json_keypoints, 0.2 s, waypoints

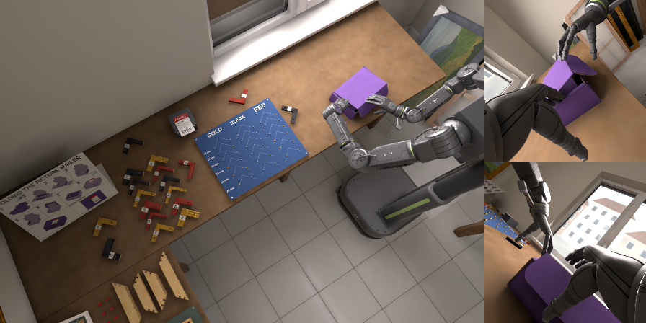R 414 46 858, 62 34 -71, 62 34 70, 81, tips 12 -10 103, 18 89 104, 4 90 105, -11 90 102, -24 87 86. L 484 188 840, 6 -16 -99, -26 95 -17, 81, tips 13 11 103, 18 -89 104, 3 -91 105, -10 -90 102, -23 -87 86. Base. Camera 60 1050 2444, 27 -17 -95, -53 -85 -1
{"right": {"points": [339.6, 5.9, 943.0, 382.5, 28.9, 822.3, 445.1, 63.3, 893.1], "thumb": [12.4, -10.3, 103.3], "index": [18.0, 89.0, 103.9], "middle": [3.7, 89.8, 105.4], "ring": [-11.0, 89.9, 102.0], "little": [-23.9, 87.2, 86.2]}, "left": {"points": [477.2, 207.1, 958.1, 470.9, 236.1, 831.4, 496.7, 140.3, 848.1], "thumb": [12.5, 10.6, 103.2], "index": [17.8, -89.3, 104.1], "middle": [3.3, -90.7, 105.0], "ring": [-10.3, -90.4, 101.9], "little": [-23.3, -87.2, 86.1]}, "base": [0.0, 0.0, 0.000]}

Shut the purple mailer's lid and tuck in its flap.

{"right": {"points": [327.5, 3.4, 913.9, 393.4, 31.8, 805.4, 444.6, 54.3, 889.1], "thumb": [12.9, -10.2, 103.3], "index": [18.0, 88.7, 104.0], "middle": [3.3, 90.2, 105.5], "ring": [-11.1, 90.6, 102.1], "little": [-24.1, 88.0, 86.1]}, "left": {"points": [478.6, 204.8, 951.8, 471.3, 233.4, 826.5, 495.5, 144.3, 839.4], "thumb": [13.2, 10.4, 103.5], "index": [17.9, -89.5, 104.4], "middle": [3.3, -79.7, 107.0], "ring": [-10.2, -89.7, 102.4], "little": [-23.6, -88.6, 85.9]}, "base": [0.0, -0.1, 0.000]}
